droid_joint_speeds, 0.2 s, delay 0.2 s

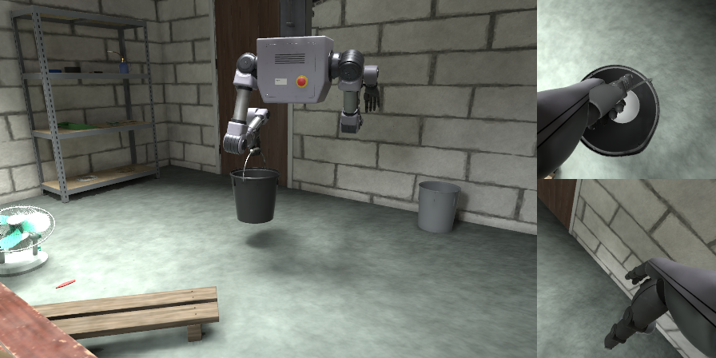R joints 36 -3 110 -3 -109 -1, 569 -255 745, 0 0 -100, 100 0 0, 96, tips 15 -12 123, 26 105 124, 5 106 125, -16 106 122, -40 102 103. L joints -19 8 134 11 -104 93, 309 258 521, 10 -65 -75, -15 -76 63, 0, tips 62 -97 79, 22 -58 88, 5 -58 92, -12 -55 87, -30 -54 79. Torso joints 223. Base. Camera -1554 -439 916, 91 33 -26, 34 -94 -1

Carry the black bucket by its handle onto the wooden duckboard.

[-0.04, -0.02, 0.05, -0.02, -0.02, -0.01, 0.00, 0.000, 0.000, 0.000, 0.000, 0.000, 0.000, 0.000, 0.000, 0.000, 0.000, 0.000, 0.000, 0.000, 0.000, 0.000, -0.06, 0.04, 0.03, 0.03, 0.02, 0.03, 1.00, 0.000, 0.000, 0.000, 0.000, 0.000, 0.000, 0.000, 0.000, 0.000, 0.000, 0.000, 0.000, 0.000, 0.000, 0.000, 0.000, -0.325, 0.034, 0.54]
